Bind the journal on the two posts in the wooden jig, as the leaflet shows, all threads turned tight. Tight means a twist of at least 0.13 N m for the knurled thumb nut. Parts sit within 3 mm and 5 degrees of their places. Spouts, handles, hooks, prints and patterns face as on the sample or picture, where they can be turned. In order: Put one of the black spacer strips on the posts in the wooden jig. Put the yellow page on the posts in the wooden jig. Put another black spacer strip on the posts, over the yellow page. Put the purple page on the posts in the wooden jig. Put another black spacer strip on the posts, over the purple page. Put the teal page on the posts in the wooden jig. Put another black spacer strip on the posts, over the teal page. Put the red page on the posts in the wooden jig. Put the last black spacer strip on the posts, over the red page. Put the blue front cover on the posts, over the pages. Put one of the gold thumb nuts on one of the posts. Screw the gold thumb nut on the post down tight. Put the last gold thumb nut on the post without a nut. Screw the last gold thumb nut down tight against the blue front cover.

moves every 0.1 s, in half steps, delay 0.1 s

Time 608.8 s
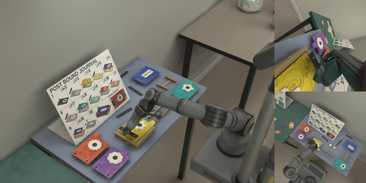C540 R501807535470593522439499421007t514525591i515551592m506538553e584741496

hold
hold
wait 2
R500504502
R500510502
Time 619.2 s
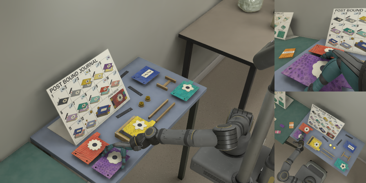C540 R485815500456575451420492560081t513483600i517590604m504594603e593751480

Rm500497500
Ri500498501m500497501
R500494502i500499500
R500488502
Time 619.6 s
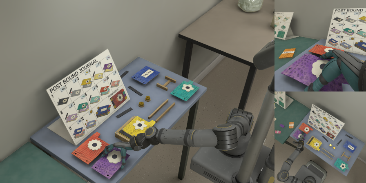C540 R485815500456575451420492560081t513484600i517588604m504593604e593751480

R502474504
R504460510
R515448526
R528440547
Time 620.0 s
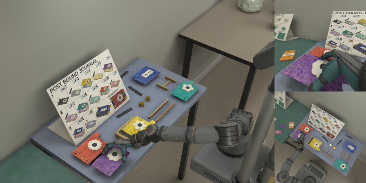C540 R486810501456575451420492560081t513484600i517588604m504593604e594748481

R542442573
R553452592500500502500
R560466604e511470522
R562478610e501478522
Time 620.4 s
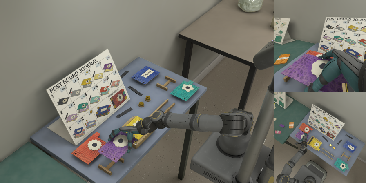C540 R493800513455575451420491560081t513484600i517588604m504593604e598739485

R564488614e491482524
R564494614
R564502610500502500500
R560508604
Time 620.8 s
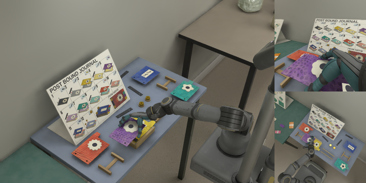C540 R504798533455574451421491560081t513484600i517588604m504593604e597736490

R551514588
R538518567
R523518543
hold
